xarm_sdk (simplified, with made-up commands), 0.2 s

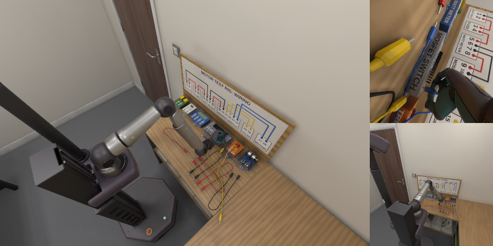R 702 -188 879, 77 -52 -38, 54 84 -5, 1, tips 18 35 106, 19 57 107, 7 46 63, -10 43 56, -22 42 51. Base. Camera 174 -523 1862, 33 50 -80, 78 -62 -7
arm.set_servo_cartesian([701.9, -188.2, 878.7, -172.3, 67.7, 154.6])
arm.set_gripper_position(9)
arm.move_thumb(18.4, 35.2, 105.7)
arm.move_index(18.9, 56.9, 107.1)
arm.move_middle(6.6, 45.5, 62.7)
arm.move_ring(-10.1, 43.2, 55.9)
arm.move_little(-22.0, 41.8, 50.7)
base.move(0.0, 0.0, 0.0)

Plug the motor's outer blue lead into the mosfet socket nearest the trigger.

arm.set_servo_cartesian([700.6, -189.3, 872.5, -172.3, 67.7, 154.5])
arm.set_gripper_position(0)
arm.move_thumb(21.3, 56.0, 92.9)
arm.move_index(22.9, 37.5, 93.2)
arm.move_ring(-10.3, 43.5, 55.6)
arm.move_little(-21.8, 41.8, 50.7)
